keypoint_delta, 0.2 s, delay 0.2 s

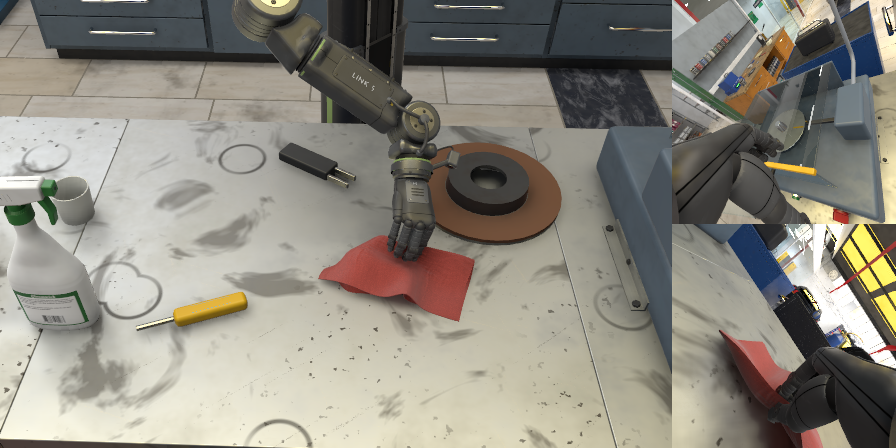R 121 797 742, -16 94 -29, 15 -27 -95, 0, tips 12 30 105, 18 40 105, 3 41 106, -11 38 102, -23 40 92. L 512 429 988, 0 100 0, -68 0 73, 81, tips 13 10 103, 18 -89 104, 3 -90 105, -11 -90 102, -24 -88 86. Camera 827, 0 70 71, 100 0 0

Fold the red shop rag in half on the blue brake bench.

R548508477534501488533498488t506540476i497479488m501488493r500500500l500501500 L501500500499500499499500499
